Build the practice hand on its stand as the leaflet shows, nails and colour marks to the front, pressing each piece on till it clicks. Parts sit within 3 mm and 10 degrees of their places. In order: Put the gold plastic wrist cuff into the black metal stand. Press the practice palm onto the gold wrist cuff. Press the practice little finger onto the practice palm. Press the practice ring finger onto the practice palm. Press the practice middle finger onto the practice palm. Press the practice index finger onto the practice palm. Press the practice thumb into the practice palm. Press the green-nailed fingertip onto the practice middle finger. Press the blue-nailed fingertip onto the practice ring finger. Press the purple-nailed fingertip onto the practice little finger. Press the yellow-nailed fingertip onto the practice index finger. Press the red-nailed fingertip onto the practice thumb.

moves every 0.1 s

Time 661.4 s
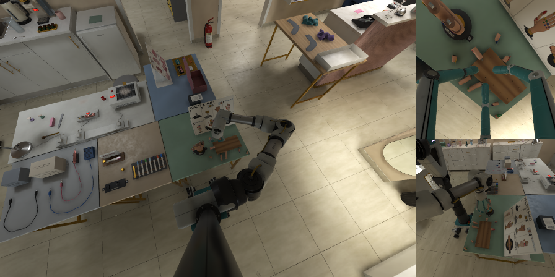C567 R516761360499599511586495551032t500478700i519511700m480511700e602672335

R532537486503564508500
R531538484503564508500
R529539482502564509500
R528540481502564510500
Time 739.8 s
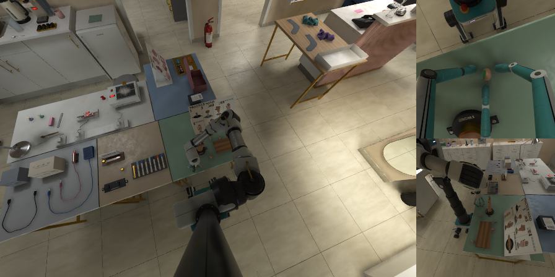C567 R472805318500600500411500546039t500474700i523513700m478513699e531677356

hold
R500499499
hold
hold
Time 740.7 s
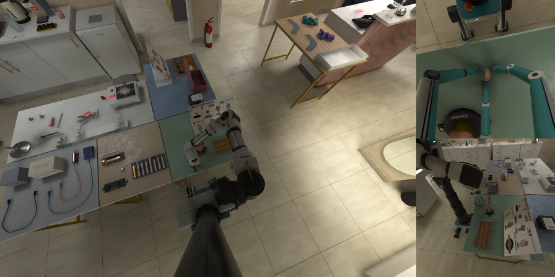C567 R472805318500600500407500537029t500480699i518510699m481511699e531677356

Rt500505500i496497500m503498500
Rt500505500i496498500m503498500
Rt500505500i496498500m503498500
Rt500505500i496498500m503498500
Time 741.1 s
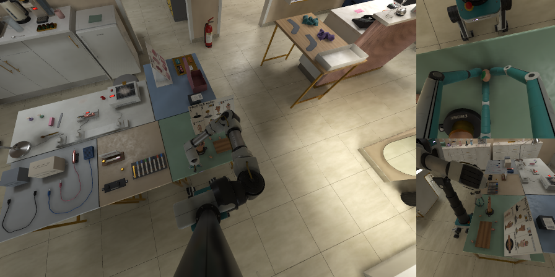C567 R472805318500600499407500537018t500486700i513508699m485508699e531677355

Rt500505500i496497500m503498500
Rt500499500i501500500m503498501
Rt500502499i498498499m501499500
Rt500509497i490493496m508495497
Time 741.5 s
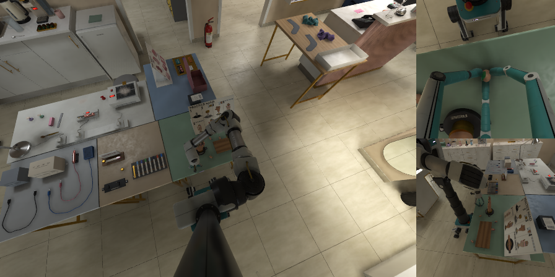C567 R472805318500600499407500537015t500488700i512508700m488507700e531677356

R500500499t500514495i483490493m514492494
hold
Ri485490494
hold
hold
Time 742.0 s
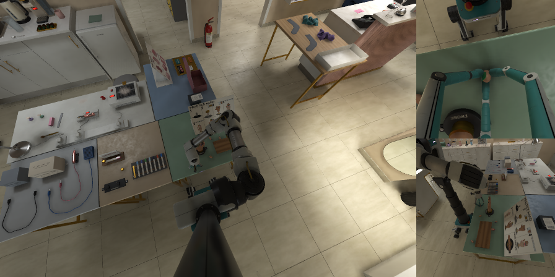C567 R472805318500600499407500537012t500490699i511507699m488507699e531677356

R499495499
R500490500
R500477502501502500500
R501463505500506500500
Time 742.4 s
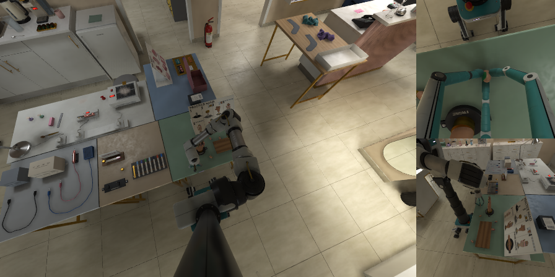C567 R472802318500600500408500538012t500490699i511507699m488507699e531676356

R501448511500511500500
R502437517500516500500
R503431523500519499500
R504428527500520499500m515491493
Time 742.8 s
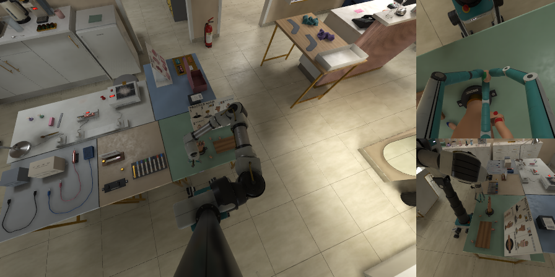C567 R473782324500600500415500553012t500490699i511507699m488507699e539664358

R505428531500521499500
R506429534500521500500t500513495i483488492m517490492
R506431537500521500500t500515495i480487491m519489492
R506433539500521500500t500516494m520489491e534462494
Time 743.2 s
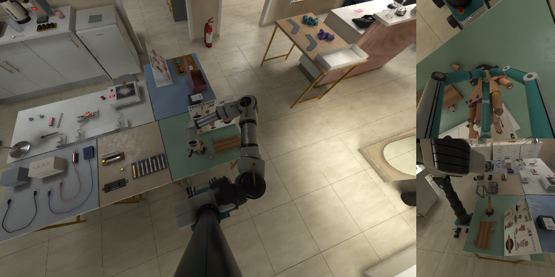C567 R475760336499600500430499572011t500490699i511507699m489507699e550650359

R506438542500521499500t500514495i481488492m517490492
R506444544500520499500t500511497i485490494m513492495
R506458539500516499500
R505472531500512500500
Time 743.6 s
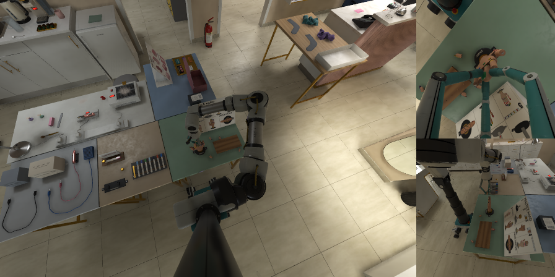C567 R477743349500600500447500585012t500489699i511507699m488507699e559640356

R503486519500507500500t500511496
hold
R500497502
hold
hold
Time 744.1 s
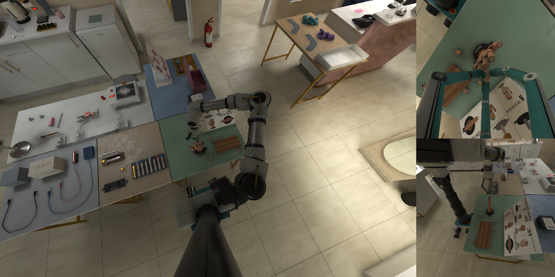C567 R477741353500600500450500587012t500489699i511507699m488507699e561639356

hold
R499506498499500500500
R499513498498499501500
R500519498
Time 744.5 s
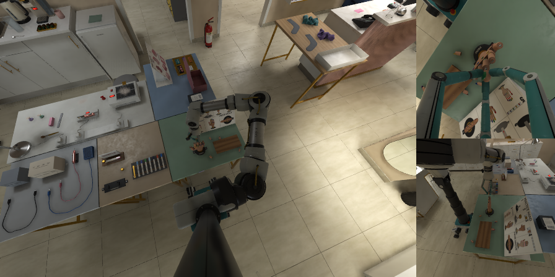C567 R477743353499600499450501587012t500489699i511507699m488507699e561640356

R500520499498499502500
R500518498
R500514498
R500510498
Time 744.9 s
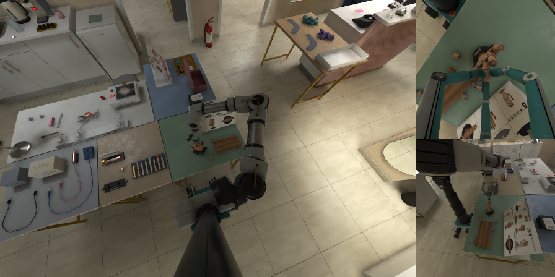C567 R477749353498600497450501586012t500489699i511507699m488507699e562644356

R500507498
Rt500512496m515492494
Rt500513495i483488492m517491492
Rt500515494i481487491m519489491
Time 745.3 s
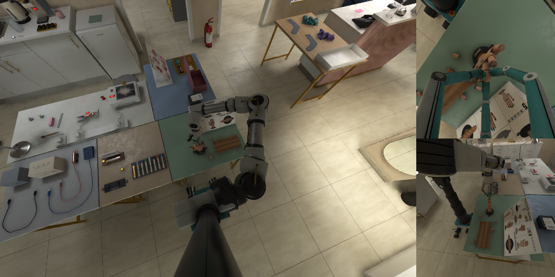C567 R477750353498600497450501586011t500490699i511507699m489507698e562645357

Rt500516494i479487491m519489492
hold
hold
R500505499e499500500
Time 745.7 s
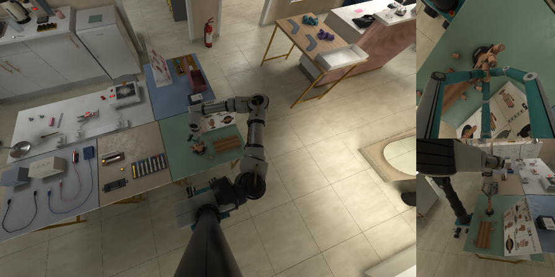C567 R477750353498600497450501586011t500490699i511507699m489507698e562645357

R500507499
R500510499
R500511499
R500510499
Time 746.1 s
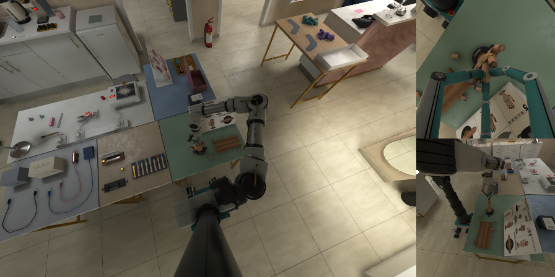C567 R477751353498600497450501586011t500490699i511506699m489507698e561645357

hold
hold
R500504499
R500501499
R500498499
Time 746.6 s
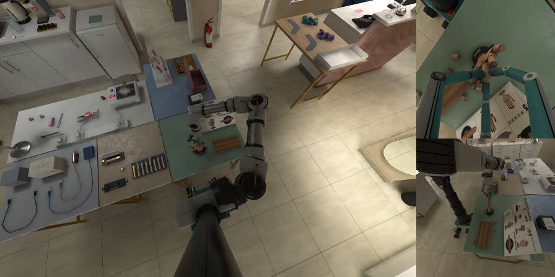C567 R477751353498600497450501586011t500490699i511506699m489507698e561645357

R500497499i479489491m519488492
R500497499
hold
Rt500513496i482490493m516490494
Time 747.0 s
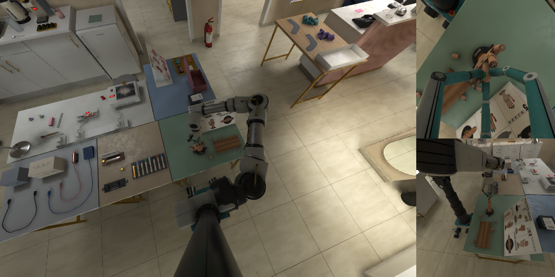C567 R478751353498600497449501586011t500490699i511507699m489507698e561645356

Rt500510497i485492495m513491495
Rt500512496i483491493m515490494
R499498498t500511497i484492494m513491495
R499499498t500505498i492496497m507496497
R499500498t500500499i500499500m501500500
R499501499t500499500i501500500m499500500
Rt500499500i501501500m499501500
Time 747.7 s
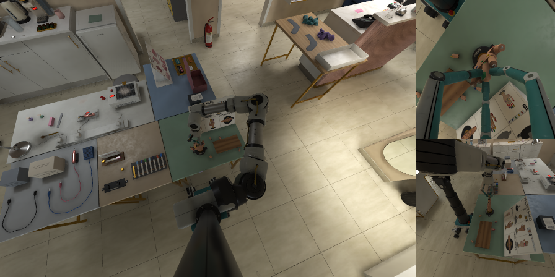C567 R477751353498600497450501586015t500487699i513507700m487508699e561645356

Rt500498500i502501500m498501500
Rt500497500i502502500m498501500
Rt500492500i505503500m495503500
Rt500494500i504502500m496502500
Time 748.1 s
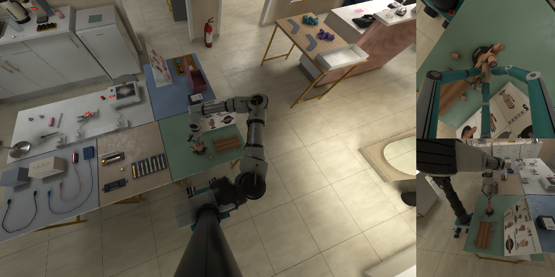C567 R477751353498600497450501586026t500481699i516510700m483510699e561645356

Rm498501500
hold
R499499498
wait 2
R500493498t500496500i503502500m497502500
R501486499
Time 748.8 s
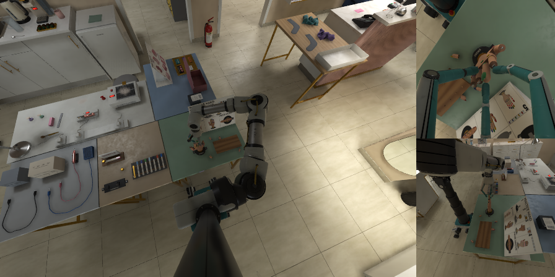C567 R477750353498600497450501586032t500477699i519511700m481512699e561645356

R505477504499500499500
R511475510
R522488523498500498500
R532506534497500497500
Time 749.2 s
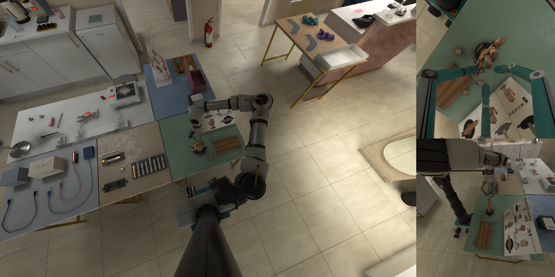C567 R482744357499600496450503586036t500476699i521512700m479512699e565642356

R538529541496499496500e521518496
R539545541495499496500e513524498
R535557537495499496500
R531563533496499496500
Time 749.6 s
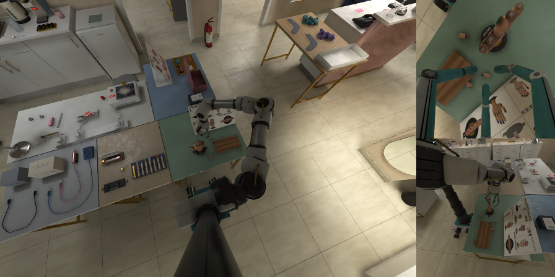C567 R494758370503599490449511585036t500476699i521512700m479512699e570649354

R526569528496498495500
R522572524497498495500
R518575519496499496500
R514573515497499496500
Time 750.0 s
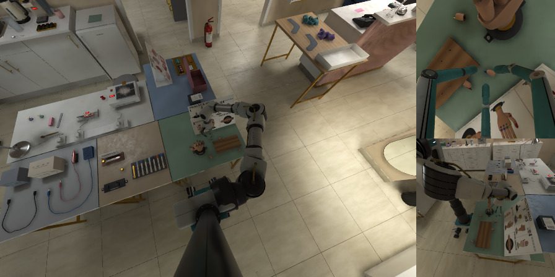C567 R501782378509598484448518584036t500476699i521512700m479512699e565662355

R510562510498499497500
R506547506499499498500e481530498
R503527502
hold
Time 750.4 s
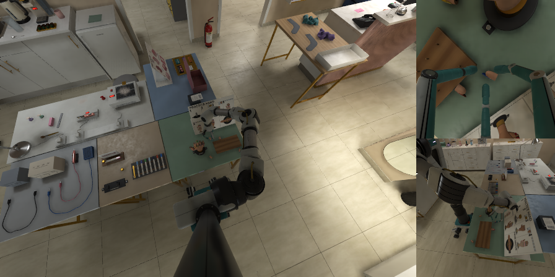C567 R504797380511598482448521583036t500476699i521512700m479512699e558674355

R500504499
R500500499
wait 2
Rt500498500
hold
Rt500498500
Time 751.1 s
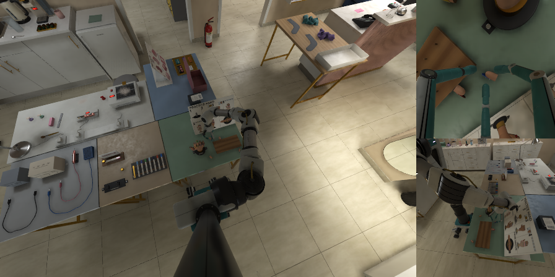C567 R504798380511598483448520583037t500473699i521512700m479512699e558674355

hold
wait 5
R499505499
R499512500
R499517500
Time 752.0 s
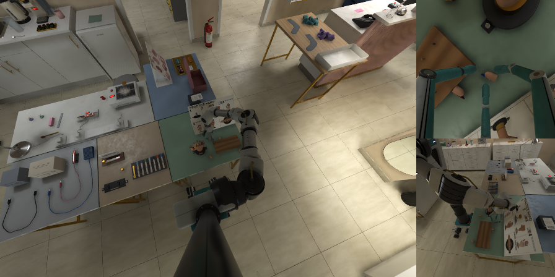C567 R504800380511598483448521583037t500473699i521512700m479512699e557675355

R499517500500499499500
R498514498
R497509497
R496505496500500500500
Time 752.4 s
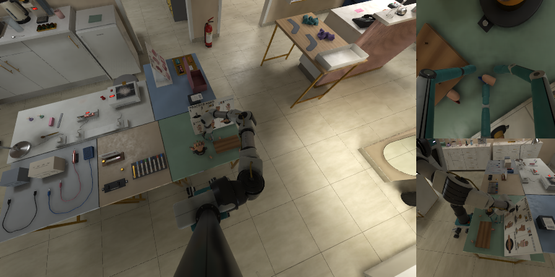C567 R503805380512598482448521583037t500473699i521512700m479512699e555679354

R495502495
R496500496
R498499498
hold
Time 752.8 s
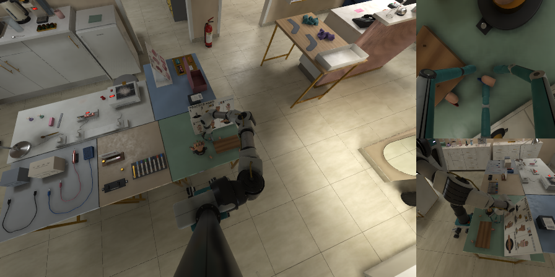C567 R503806379512598482448521583037t500473699i521512700m479512699e554680354

hold
hold
hold
hold
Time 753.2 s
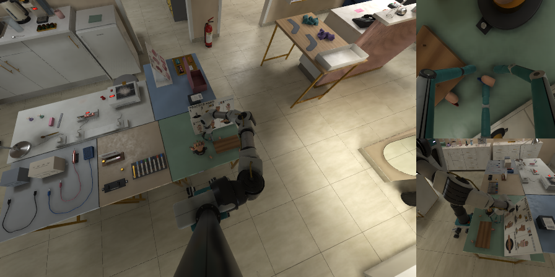C567 R503806380511598482448521583037t500473699i521512700m479512699e554680354

Ri494496501m506496501
Ri495497502
Ri495497501m507496500
Ri493496500m505497499
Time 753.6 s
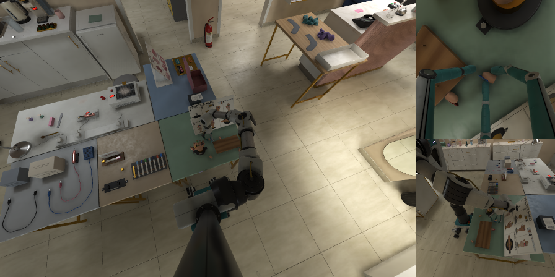C567 R503805380511598482448521583028t500473699i515508701m486508700e554680354

Ri491495498
Ri489495497
Ri490497496m505499500
Ri492499496m508499499
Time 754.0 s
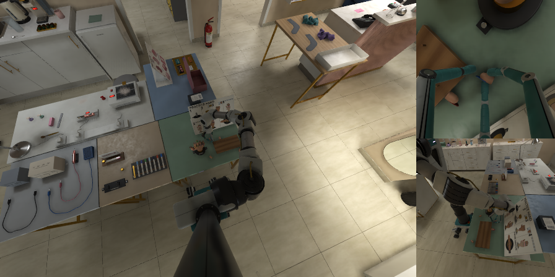C567 R503806380511598482448521583023t500473699i509504699m484507701e554680354

Ri495502497m512499498
Ri498505498m514499497
Ri498506499m516498495
Ri496504500m514498496
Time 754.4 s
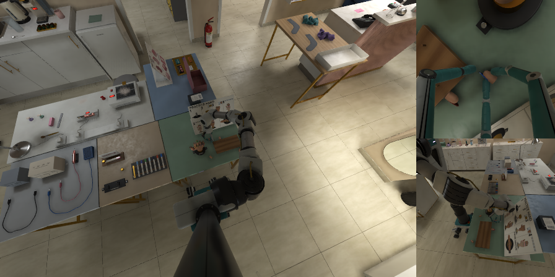C567 R503806380512598482448521583025t500473699i515511699m491507700e554680354

hold
hold
R500495498i493492499m494500500
R501490496500503501500i493491498m491501500
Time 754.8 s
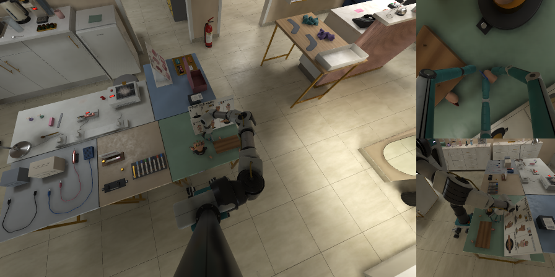C567 R503805379511598482448521583025t500473699i514507700m488506700e554680354

R505484489500511504500i493490498m490501500
R509481480499522508500i492493497m496502500
R512482468496535513500i496499499m503501500
R512484458493545517500i501504501m507500500
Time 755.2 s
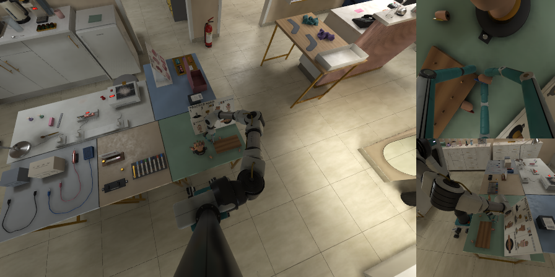C567 R505800373498598479468519593024t500473699i508501698m482508700e567676353

R508488452489550519500i506511502m510500500e579503468
R503490449485552519500i506514502m510500500e573507463
R496492449481552519500i504513501m511499499
R492494448477550518500i499506500m510496497
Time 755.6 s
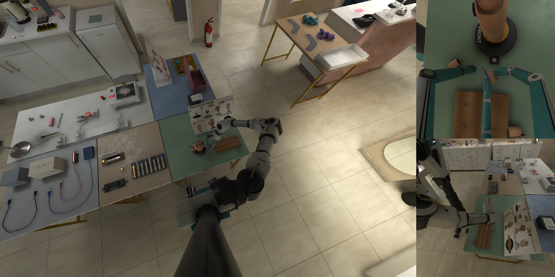C567 R502797357464590475518533593029t500473699i517517701m492508700e589677342

R489497449473548518500i493495498m507494496
R486498450469546518500i491491498m501495497
R483501452466544518500
R480502453463541517500
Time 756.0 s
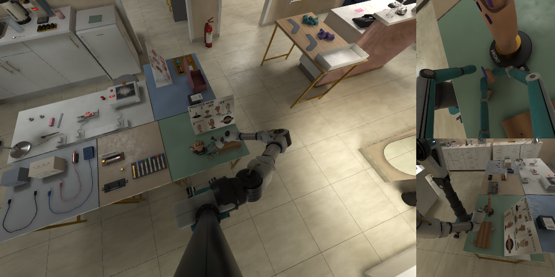C567 R495795341435571473548566558024t500473699i514512701m490502698e603686329

R475504452463537517500
R469505450465532515500
R459507449473523512500e500540470
R451509450482515508500e490538480
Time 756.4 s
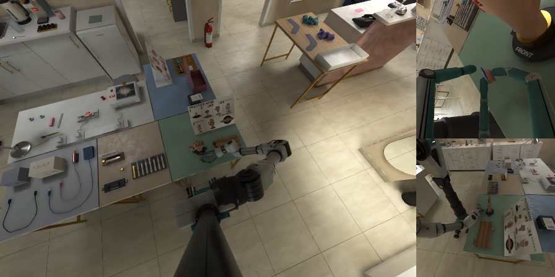C567 R484795326417549475548587512024t500473699i514511701m490502698e606698318

R447512458
R449515468
R462514480499501501500
R477512489
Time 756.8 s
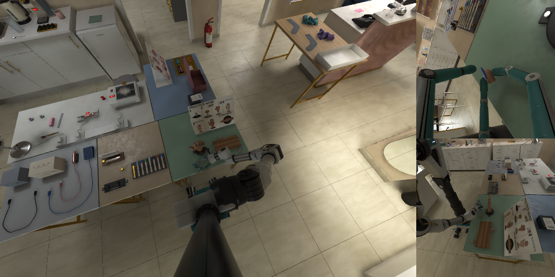C567 R469800316414546476546589505024t500473699i514511701m490502698e600709315

R490508495
hold
hold
hold
R500500501508497501500
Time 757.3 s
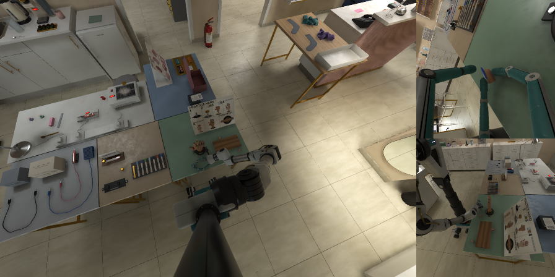C567 R468801316414546476546589505024t500473699i514511701m490502698e598712315

R500501502514494503500
R501503503519492504500
R501505503518491505500
R502506503513494504500
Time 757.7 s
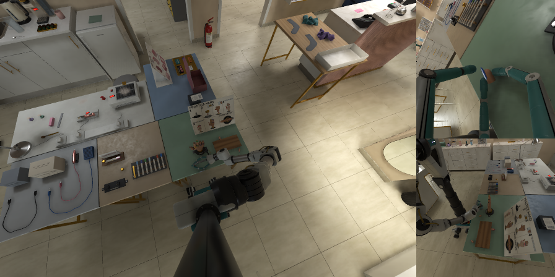C567 R468802317414546477541588524024t500473699i514511701m490502698e598713313

R503506501
R505505500
R506503500
R507502500
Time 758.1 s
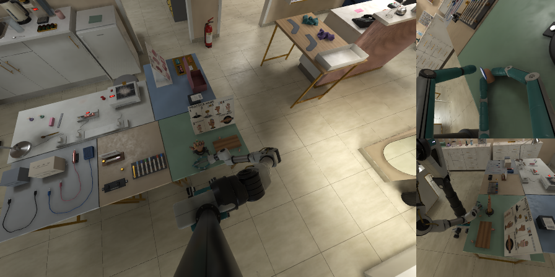C567 R469804318414546478538587530023t500473699i514510701m490501697e598714311

R506501500
R504500500
hold
hold
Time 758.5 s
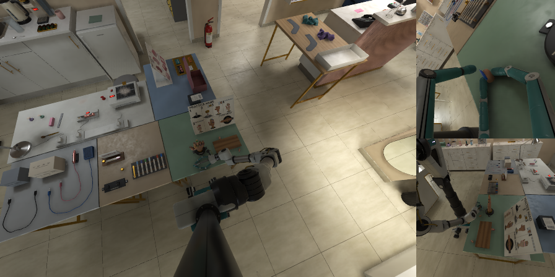C567 R471805318414546478538587530023t500473699i514510701m490500697e599714311

hold
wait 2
R500500500
hold
hold
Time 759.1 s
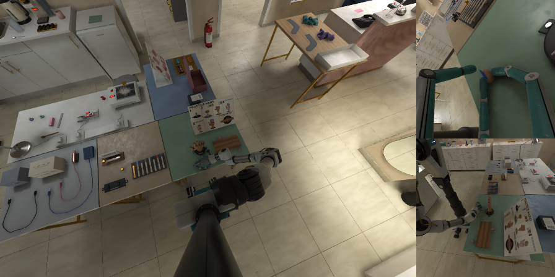C567 R471805318414546478538587530023t500473699i514510701m490500697e599714311

hold
Ri497500499m499504501
Ri501500500m500501500
Rt500499500i501501500m500501500
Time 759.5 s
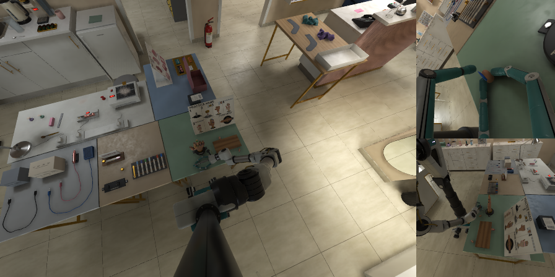C567 R471805318414546478539587530024t500473699i514510700m488501698e599714311

Rt500498500i502501500m500500499
Rt500497500i502502500m499501500
Rt500497500i503502500m498502500
Rt500495500i508504499m491508501
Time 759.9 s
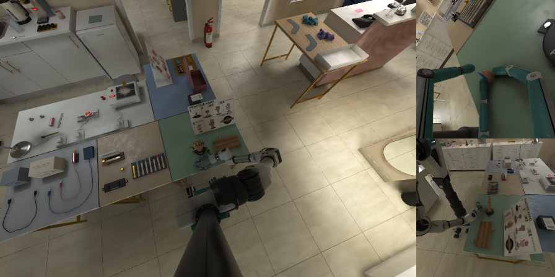C567 R471805318414546478539587530029t500470699i517512701m487502698e599714311

Rt500497500i508504499m489510501
Rt500501500i506502499m488513502
Rt500503500i502500500m488514502
Rt500504500m488515502
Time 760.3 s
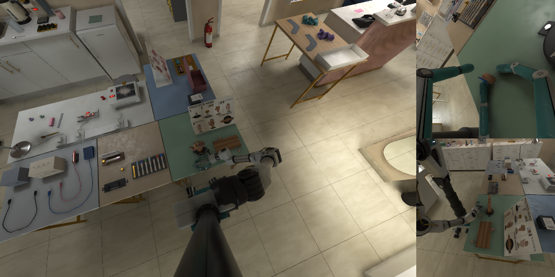C567 R471804319414546478539587530040t500469699i525515699m481506698e599714311

Rm488516502
Rm489516503
Rm489517503
R502503497m489518502
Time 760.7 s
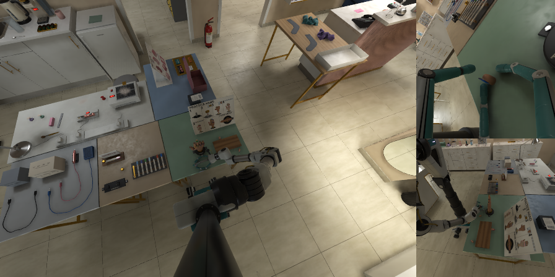C567 R471804319414546478539587529041t500471699i525514700m478509699e599714312

Rm489519502
R503503497m488519502
R504500497m488520502
R505496496501499500500m487521502
R506487496502498500500m487521502
